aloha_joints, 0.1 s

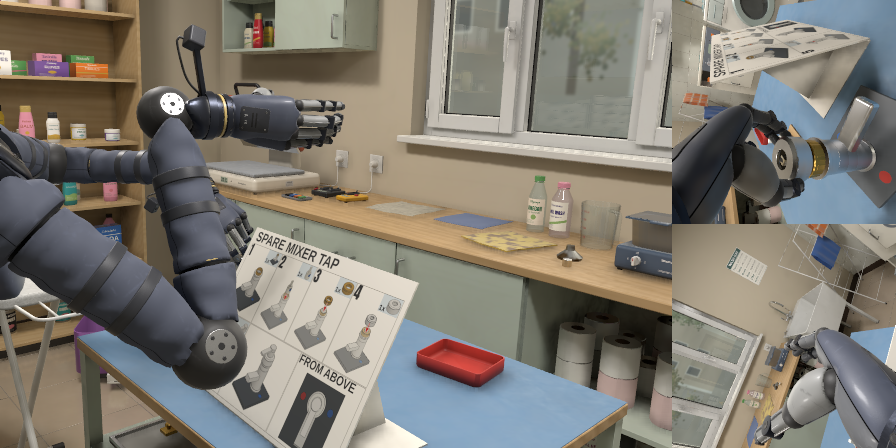R joints 46 16 -21 142 -3 -96 127, 522 -143 504, 79 60 11, 61 -78 -17, 96, tips 15 -12 123, 21 106 124, 4 106 125, -13 107 122, -28 104 102. L joints 64 60 -69 106 93 -49 -64, 554 195 173, 48 -2 -88, 4 100 0, 50, tips 15 -14 125, 24 -79 125, 6 -80 125, -10 -40 61, -21 -40 55. Torso joints 737. Base. Camera 65 -1023 527, 50 84 -21, 86 -50 3
[1.125, 1.044, -1.205, 1.842, 1.625, -0.847, -1.125, 0.52, 0.015, -0.014, 0.125, 0.024, -0.079, 0.125, 0.006, -0.080, 0.125, -0.010, -0.040, 0.061, -0.021, -0.040, 0.055, 0.797, 0.287, -0.367, 2.472, -0.047, -1.668, 2.221, 1.00, 0.015, -0.012, 0.123, 0.021, 0.106, 0.124, 0.004, 0.106, 0.125, -0.013, 0.107, 0.122, -0.028, 0.104, 0.102, 0.737, 0.000, 0.000, 0.000]

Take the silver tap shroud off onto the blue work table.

[1.180, 1.046, -1.172, 1.850, 1.653, -0.916, -1.096, 0.37, 0.018, -0.047, 0.117, 0.022, -0.062, 0.123, 0.006, -0.064, 0.122, -0.010, -0.041, 0.058, -0.021, -0.040, 0.053, 0.796, 0.287, -0.367, 2.471, -0.047, -1.667, 2.221, 1.00, 0.015, -0.012, 0.123, 0.021, 0.106, 0.124, 0.004, 0.106, 0.125, -0.013, 0.107, 0.122, -0.028, 0.104, 0.102, 0.737, 0.000, 0.000, 0.000]
